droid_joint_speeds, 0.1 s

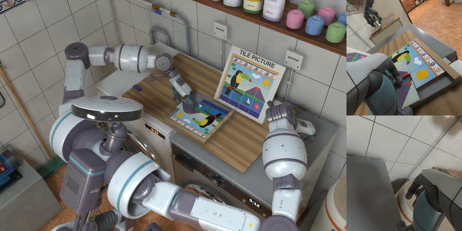R joints 147 78 -98 114 64 -89 74, 700 -497 145, 0 1 -100, 77 -64 -1, 37, tips 22 19 142, 23 98 144, 9 55 93. L joints 135 55 -101 113 120 -51 -41, 648 101 40, 0 -8 -100, -3 100 -8, 37, tips 20 -18 144, 23 -95 143, 9 -55 80. Torso joints 290. Base. Camera -248 -791 1314, 46 51 -73, 68 -73 -8

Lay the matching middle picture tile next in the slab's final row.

[-0.01, 0.01, 0.00, -0.01, 0.00, 0.02, -0.01, 0.69, 0.000, 0.000, 0.000, 0.000, 0.000, 0.000, 0.000, 0.000, 0.000, -0.22, 0.04, 0.19, -0.04, 0.30, 0.15, -0.26, 0.69, 0.019, -0.005, -0.009, 0.000, 0.000, 0.000, 0.000, 0.004, 0.013, 0.000, 0.000, 0.000, 0.00]
